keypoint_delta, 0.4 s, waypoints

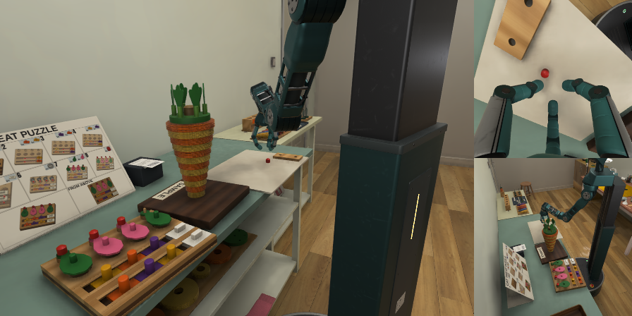R 115 337 1211, 0 100 -1, -43 -1 -90, 37, tips 0 -27 152, 23 13 152, -23 13 152. Base. Camera 1185, -1 30 95, 100 3 0

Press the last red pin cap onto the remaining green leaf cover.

R506541519503499506496499500t500500500i500500500m500500500 B500500500
